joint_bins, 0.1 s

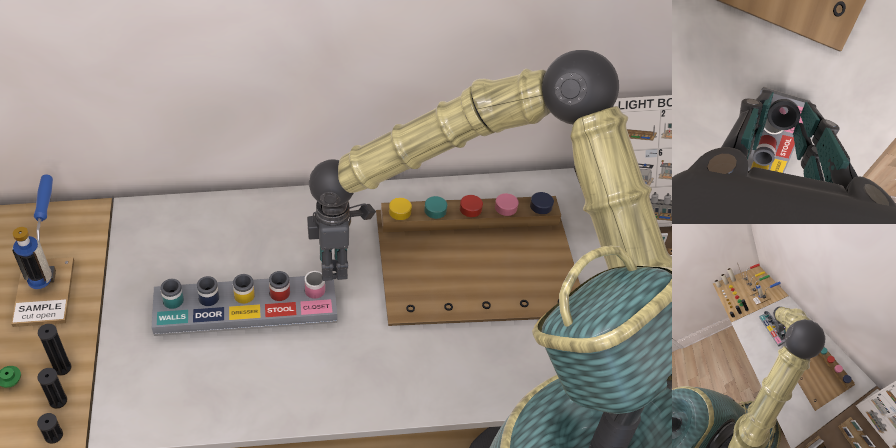R joints 135 13 34 101 -42 -52 -11, 734 -40 125, -1 0 -100, -86 52 1, 39. Torso joints 549. Base. Camera -207 633 1551, 54 -39 -75, -59 -81 0

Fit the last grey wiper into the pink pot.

125 125 129 123 129 127 128 83 129 128 128 128
